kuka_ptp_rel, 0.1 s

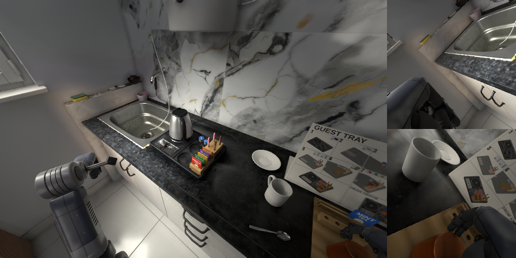R joints 98 18 -19 115 45 -112 -49, 233 -482 936, 0 0 -100, 100 -10 0, 70, tips 15 3 125, 24 89 126, 6 88 125, -10 41 66, -21 39 59. L joints 17 19 13 124 -5 -91 -2, 443 394 1006, 21 13 -97, -83 -50 -25, 0, tips 21 -44 80, 17 -48 125, 6 -44 74, -10 -40 66, -22 -39 60. Torso joints 598. Base. Camera 119 2 1473, 80 2 -60, 3 -100 0

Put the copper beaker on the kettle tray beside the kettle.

R: PTP_REL {A1 0.07, A2 -0.03, A3 0.01, A4 -0.02, A5 0.01, A6 0.00, A7 -0.09}
R: GRIP(63.2)
R: SET_thumb({thumb_x 0.1, thumb_y 1.0, thumb_z 0.0})
R: SET_index({index_x 0.0, index_y -1.3, index_z 0.0})
R: SET_middle({middle_x 0.0, middle_y -1.6, middle_z 0.0})
